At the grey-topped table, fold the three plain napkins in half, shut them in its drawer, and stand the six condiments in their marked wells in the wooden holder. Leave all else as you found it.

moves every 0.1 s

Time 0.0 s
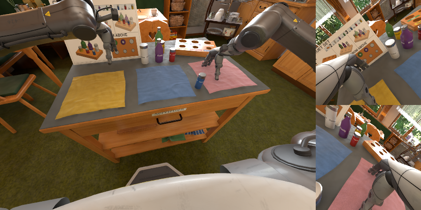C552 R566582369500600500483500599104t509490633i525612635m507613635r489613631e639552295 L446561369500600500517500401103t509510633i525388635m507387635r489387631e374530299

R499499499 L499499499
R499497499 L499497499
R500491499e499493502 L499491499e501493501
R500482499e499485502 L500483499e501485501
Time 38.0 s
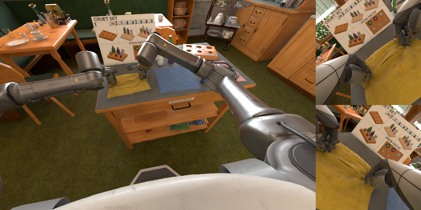C552 R474609385500600500469500595000t521564630i525574636m507577634r489572631e566574341 L430609372500600500517500401000t521438630i525424635m507429634r489428631e365560289

R500492499t501517490 L500493499t501482490
R500491499t501517490 L501490499t501482490r500501500
R501490499t501517490r500500501 L501489499t501482490m499506498e502493503
R501489499t501517490 L501488499t501483490i498515496e501492502
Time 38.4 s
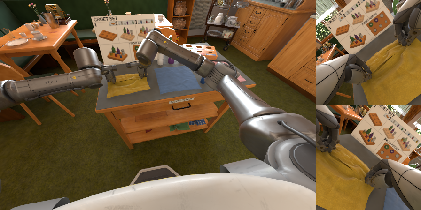C552 R474606385500600500469500595000t521564630i525574636m507576634r489572631e566572341 L430606372500600500517500401000t521437630i526424635m506431634r489429631e365558289

R501488499t501517490 L501488499t501483490e501493502
R501492499t501517490 L501491499t501483490e500495501
Rt501517490 Lt501483490
Rt501517490 Lt501483490
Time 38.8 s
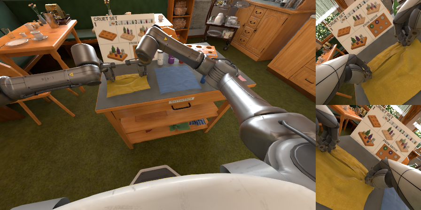C552 R474603385500600500469500595000t521564630i525574636m507576634r489572632e566570342 L430603372500600500517500401000t521437630i526424635m506431634r489429631e365555289

Rt501517490 Lt501483490
R500498499t501517490 L500498499t501483490
R500493499t501517490 L500493500t501483490
R500485499t501517490 L500485500t501483490
R501480499500501500500t501517490 L501480501500501501500t501483490
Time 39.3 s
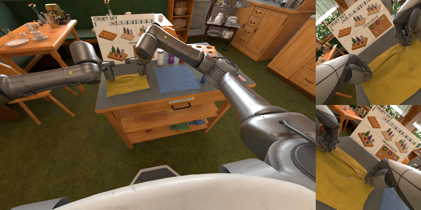C552 R474601385500600500469500595000t521564630i525574636m507576634r489572632e566568342 L430601372500600500517500401000t521437630i526424635m506431634r489429631e365554289

R501480499t501517490 L501480501t501483490
R501481500t501517490 L500481502t501483490
R501481500t501517490e495492502 L500481502500501500500t501483490
R501481500500501500500t501517490e494493502 L500481502t501483490
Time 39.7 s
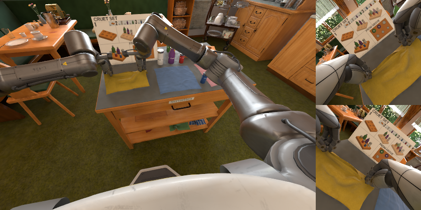C552 R474593385500600500470500595000t521564630i525574636m507575634r489572632e565564343 L430593374500600500516500401000t521437630i526424635m506431634r489429631e365549290

R501482500t501517490 L500482502t501483490
R500482501t501517490 L499482503t501483490
R500483501t501517490 L499483503t501483490
R500483502t501517490 L499483504t501483490
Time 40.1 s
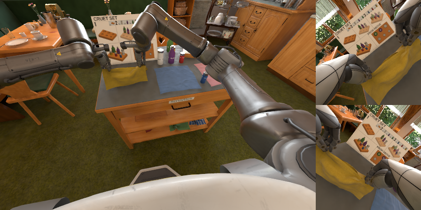C552 R474585386500600500471500596000t521564630i525574636m507575634r489572632e563559344 L429586375500600500515500401000t521436630i526424635m506431634r489429631e365545291

R501484502t501517490 L499483504t501483490
R501484503t501517490 L500484505t501483490
R500484504t501517490 L500484506t501483490
R500485505t501517490 L499485506t501483490
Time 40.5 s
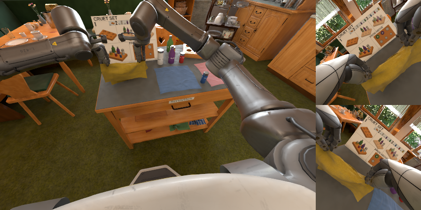C552 R473579388500600500471500596000t521564630i525574636m507575634r489572632e562555344 L428579377500600500515500401000t521436630i526424635m506431634r489429631e367542292

R499486506t501517490 L499485506t501483490e504492504
R499485506t501517490e493495501 L499485507t501483490e505491505
R500486506t501517490 L499486507t501483490
R500491504t501517490 L500491505t501483490
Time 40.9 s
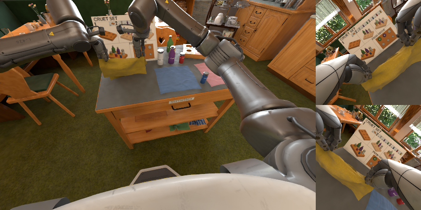C552 R473574390500600500471500596000t521564630i525574636m507575634r489572632e560553345 L428574380500600500515500401000t521436630i526424635m506431634r489429631e368539293

Rt501517490 Lt501483490
Rt501517490 L501498499t501483490
Rt501517490 Lt501483490
Rt501517490 Lt501483490
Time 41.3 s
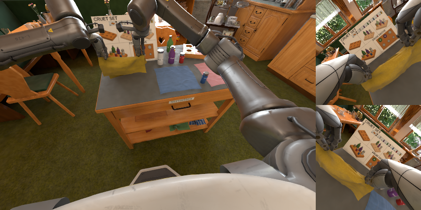C552 R473573391500600500471500596000t521564630i525574636m507575634r489572632e560552345 L428573381500600500515500401000t521436630i526424635m506431634r489429631e368539293

Rt501517490 Lt501483490
Rt501517490 Lt501483490
Rt501517490 Lt501483490
Rt501517490 Lt501483490
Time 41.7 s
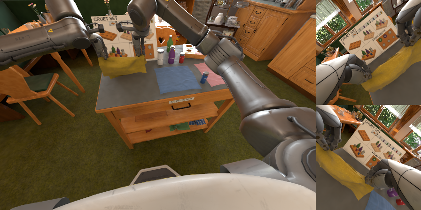C552 R473573391500600500471500596000t521564630i525574636m507575634r489572632e560552345 L428573381500600500515500401000t521436630i526424635m506431634r489429631e368539293

Rt501517490 Lt501483490
Rt501517490 L501500499t501483490
R502504498t501517490 L502504498t501483490
R503509497t501517490 L502509497t501483490
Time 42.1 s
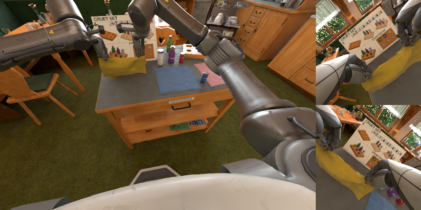C552 R473575391500600500471500596000t521564630i525574636m507575634r489572632e560552345 L428575381500600500515500401000t521436630i526424635m506431634r489429631e368539293

R503512496t501517490 L502512496t501483490
R503512495t501517490 L503512495t501483490
R503513494t501517490 L503512493t501483490
R503513492t501517490 L502513492t501483490
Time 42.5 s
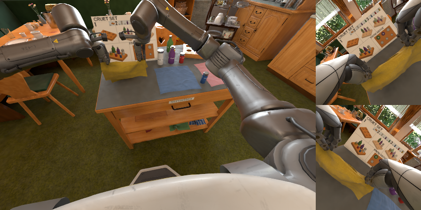C552 R474580389500600500471500596000t521564630i525574636m507575634r489572632e562556344 L429580379500600500515500401000t521436630i526424635m506431634r489429631e367542293

R503513490t501517490 L502513491t501483490
R503513488t501517490 L502514489t501483490
R503514487t501517490 L503514486t501483490
R503514485t501517490 L503514484t501483490
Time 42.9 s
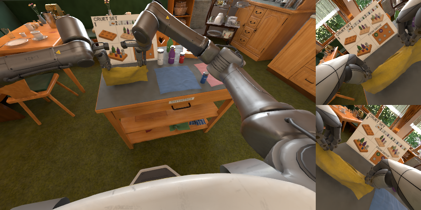C552 R475586384500600500471500596000t521564630i525574636m507575634r489572632e565559344 L429586374500600500515500401000t521436630i526424635m506431634r489429631e366545291

R503514483t501517490e503514498 L503514483t501483490
R503513483t501517490 L504514483t501483490
R503514483t501517490 L504514484t501483490e495506496
R504513484t501517490 L504513484t501483490
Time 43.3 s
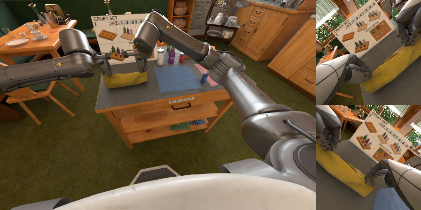C552 R476592378500600500471500596000t521564630i525574636m507575634r489572632e567564343 L430592368500600500515500401000t521436630i526424635m506431634r489429631e363548288

R504513484t501517490 L503512484t501483490
R504513484t501517490 L503513484t501483490
R503513484t501517490 L503512485t501483490
R503512485t501517490 L503512484t501483490
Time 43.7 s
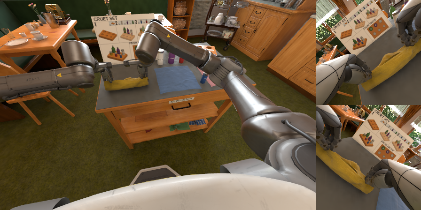C552 R477598371500600500471500596000t521564630i525574636m507575634r489572632e569567342 L431598362500600500515500401000t521436630i526424635m506431634r489429631e361551286

R503511485t501517490 L503512484t501483490
R503510484t501517490e502512497 L503511484t501483490
R503511484t501517490 L504510484t501483490
R504511485t501517490 L503510485t501483490
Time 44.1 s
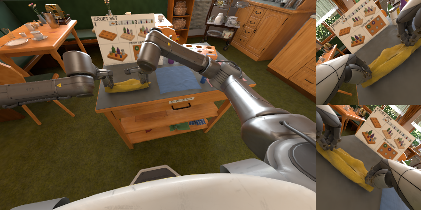C552 R478602365500600500471500596000t521564630i525574636m507575634r489572632e571572341 L433602356500600500515500401000t521436630i526424635m506431634r489429631e360554283

R503509485t501517490 L503510485t501483490
R503509485t501517490 L503510485t501483490
R503508486t501517490 L503507486t501483490
R503507487t501517490 L503506487t501483490
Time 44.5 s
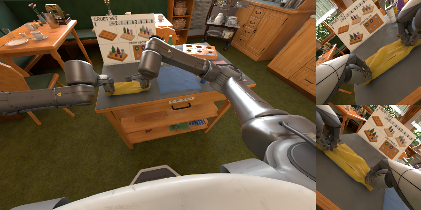C552 R479606360500600500471500596000t521564630i525574636m507575634r489572632e572574340 L433606350500600500515500401000t521436630i526424635m506431634r489429631e359557281

R503505489t501517490 L503505489t501483490
R502503490t501517490 L502504490t501483490
R502502491t501517490 L502502491t501483490
R502502492t501517490 L502501493t501483490
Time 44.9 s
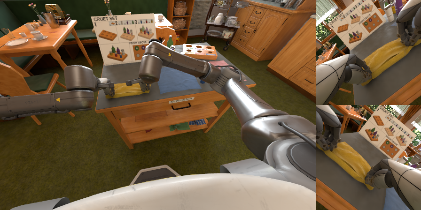C552 R480608356500600500471500596000t521564630i525574636m507575634r489572632e572575339 L434608346500600500515500401000t521436630i526424635m506431634r489429631e358559280

Rt501517490 L502501496t501483490
Rt501517490 L501500498t501483490
Rt501517490 Lt501483490e500496501
Rt501517490 Lt501483490
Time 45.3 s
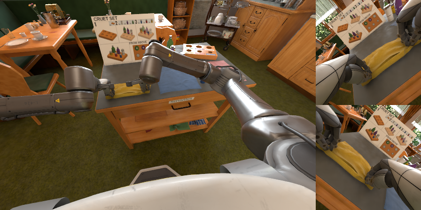C552 R480608356500600500471500596000t521564630i525574636m507575634r489572632e573575339 L434608346500600500515500401000t521436630i526424635m506431634r489429631e358558280

Rt501517490 Lt501483490
Rt501516491 Lt501484491
Rt498503497i498487496m500501500r499503500 L501499499t498497497i498510497m501501499r500497500
R501500498499500500500t496484503i499499499m500504501r499507500 L501500498499500500500t496518503i499502500m501494501r500493500
Rt494465505i500507500m500506502r500509500 Lt494536504i499496500m501488501r500490500
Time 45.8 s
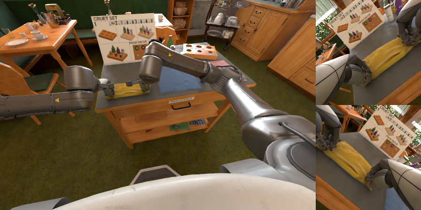C552 R480608356500600500471500596000t521560630i524570634m507576634r488575632e573575339 L434608346500600499515499401000t520440630i525426635m506430634r489426631e358557280

R501500498499500499500t493461504i501511501 L501500498499500500500t493541504i500493501
R501500497498500499500 L501499497498500499500t495527502m500494501
R501499496497500499500t498487499 L501499496497500499500t498512500
R502498494496500499500t499495500i500501500 L501498494496500499500
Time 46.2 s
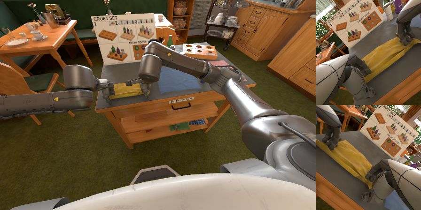C552 R480608355501600497471503596042t514522634i525581635m507581636r489581632e572575340 L434608345501600497515496401044t514479634i525419636m507419635r489419631e358557280

R502498493495500499500e499495501 L502498493495500500500
R502499492495500499500e500491502 L502498492494500500500
R502499492494500498500e500489503 L502499492494500499500
R502498491494500498500 L502499491494500499500
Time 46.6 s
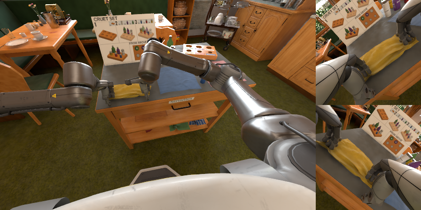C552 R481608351503599490471511595045t514520634i525581635m507582636r489582632e572572340 L435608341502599489515489402045t514480634i525419636m507419636r489419631e358555280

R502498491494500498500 L502498491494500499500
R502499490494500499500 L503498491494500499500
R502499490494500499500r500500499e500493502 L503497490494500499500
R502499489494500498500m499498499e500489503 L502497490494500499500
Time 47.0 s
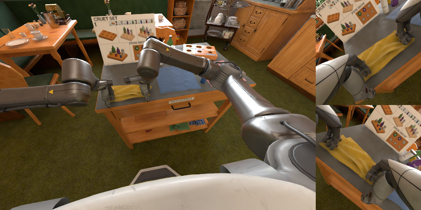C552 R481608348505598481472519594046t514520634i525581635m507582636r489581631e571571341 L436608337503598480515480403045t514480634i525419636m507419636r489419631e358553281

R502498490494500498500e498491502 L502498490494500500500
R502498491495500498500e498497501 L502498491495500500500
R502497492496500499500e499497501 L502497492496500500500
R502495493497500499500e498496501 L501494494497500499500
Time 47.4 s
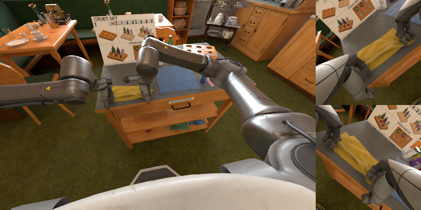C552 R482607344508596475472527592045t514520634i525581635m506581635r489581631e570568342 L436607334504596473515473405045t514480634i525419636m507419636r489419631e358551281

R501492494m501500501r500501501e500490502 L502491495
R501488496498500500500e501484503 L502488496499500500500
R501485497e502482503 L501486497
R501484501500500500500e500487502 L501484501
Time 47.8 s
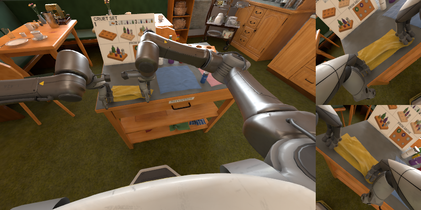C552 R482603342508596472472529592045t514520634i525581635m507581636r489582632e570562343 L436603332504596472515471405045t514480634i525419636m507419636r489419631e358548281

R500483506503500501500 L500482506502500500500
R499482513505500501500 L499481512505500501500
R498479518507500502500 L497479518507500501500
R496476523508500503500 L496477523509500502500
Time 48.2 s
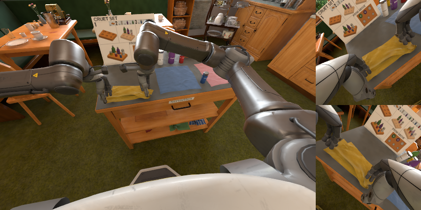C552 R481596347507597478472523593045t514520634i525581635m507581636r489582632e570557343 L436596337504597477515477404045t514480634i525419636m507419636r489419631e358544281

R496477525509500503500 L496477525510500502500
R498484517507500502500 L498484517507500501500
hold
hold
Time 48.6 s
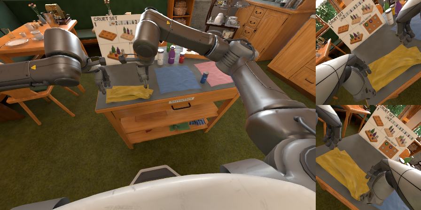C552 R480590355504599487471514595045t514520634i525581635m507581636r489582632e571552343 L434590345502599486515486402045t514480634i525419636m507419636r489419631e359543282

hold
hold
R504503497t500499500i500501500m500501500 L501503503i500499500m500499500r500499500
R508506495500501499500t499496500i500504500m500505500r500504500 L501507506t499504500i500496500m500495500r500495500
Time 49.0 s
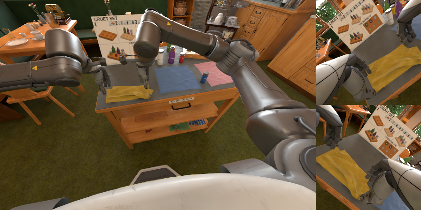C552 R481591354504599487472514595046t513520634i525582635m507581636r489582632e571552344 L434591346502599486515486402046t514480634i525418636m507418636r489418631e359543282

R510508494t499493500i500508500m500508500r500507500 L502509507499501500500t499507500i500492500m500492500r500492500
R509508493499501498500t498490499i500510500m500510499r500510500 L502509507t498510500i500490500m500490500r500490500
R509509493499501498500t498489499i500511500m500511499r500511500 L502509508t498511500i500490500m500490500r500489500
R509508493500501498500t498489500i500510500m500511500r500511500 L501509508500501500500t498511500i500490500m500489500r500489500
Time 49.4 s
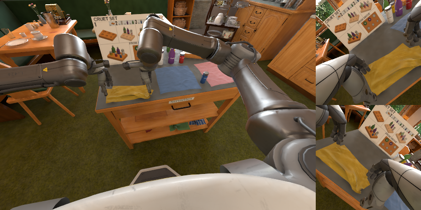C552 R484594352506599486473515595070t512508634i525594636m507594635r489595632e574554343 L435595349502599485514485402070t512492634i525406636m507406636r489405631e360546284

R509508494500501498500t498489500i500510500m500511500r500511500 L501509507t498511500i500489500m500489500r500489500
R509508494t498490500i500510500m500510500r500510499 L501508507t498511500i500489500m500489500r500490500
R509508493499501499500t498490500i500511500m500510500r500510499 L501508507499500500500t498510500i500489500m500490500r500490500
R509508493500502499500t499491499i500507500m500510500r500509500 L502509507t499509499i500492500m500491500r500492500
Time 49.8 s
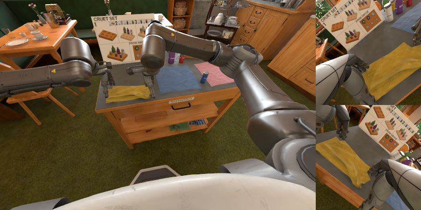C552 R488598349508599485475516596099t509494634i525609636m507608635r489609631e576555342 L435599352502599483513483402099t509506634i525390636m507392636r489391632e361549286

R509508493500502498500i500505499r500506500 L502509508500501500500i500495499r500494500
R508508493r500503500 L501509508500501500500
R508508494499501498500 L500508507
R509507494 L501508506500501500500
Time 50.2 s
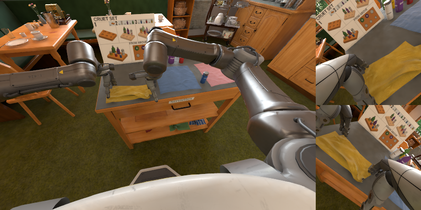C552 R491602347510598485478517596104t509490633i525612635m507613635r489613631e578557342 L435603356502599483512483402103t509510633i525389635m507388636r488387632e363551288

R506504496e504498499 L502505504500501500500
hold
hold
hold
L500499499
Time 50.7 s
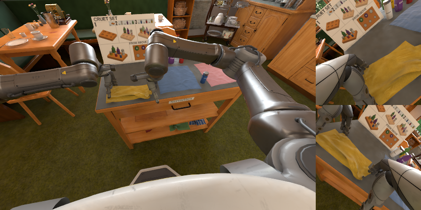C552 R492602346510598485478517596104t509490633i525612635m507613635r489613631e579556341 L435604357502598483511483402103t509510633i525389635m507388636r488387632e363552288

hold
R501502499 L500500499
R501506499 L501503499
R501508499 L501505499
R500508499 L501506499
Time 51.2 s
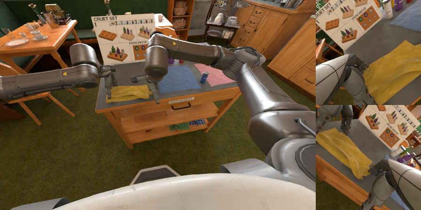C552 R492605346510598485478517596104t509490633i525612635m507613635r489613631e579557341 L435605357502598483511483402103t509510633i525389635m507388636r488387632e363553288

R500507499 L500505499
R501506499 L500504499
R501504499 L500503499
R501502499 L501502499
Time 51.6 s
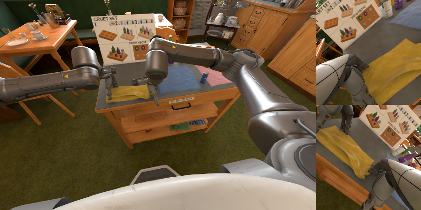C552 R492607346510598485478517596104t509490633i525612635m507613635r489613631e579559341 L435607357502598483511483402103t509510633i525389635m507388636r488387632e363555288

hold
R501500499
R501500500
R500500501
R500500503m499500500 Lm500499499
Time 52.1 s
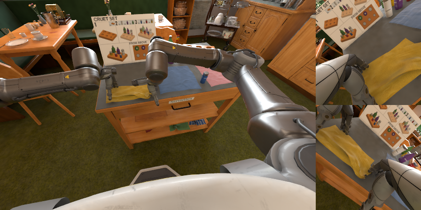C552 R492608347510598485478517596104t509490633i525612635m507612635r489613631e579559341 L435607357502599483512483402103t509510633i525389635m507388636r488387632e363555288

R500499505
R500499507
R499500508
R499500508 L500499499
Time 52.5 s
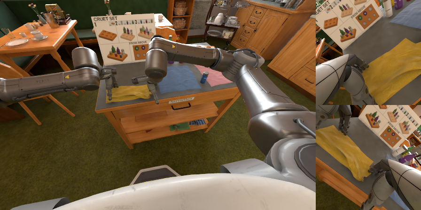C552 R492608350510598485478517596104t509490633i525612635m506612635r489613631e579559341 L435608357502598483512483402103t509510633i525389635m507387635r488387632e363555288

R499500509
R499500509m500502500 L499499499m500500501
R499500509 L499499499
R499500509i499501500 L499499499
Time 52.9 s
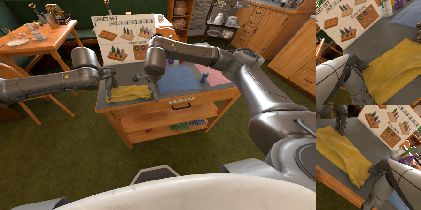C552 R491608354510598485478517596104t509490633i525612635m506611635r489613631e579558341 L435607357502599483511483402103t509510633i525389635m507387635r488387632e363555288

R500500509 L498500499
R500500508m501503500 L498500499
R500500508 L497500499
R499500508 L497500499m499500500
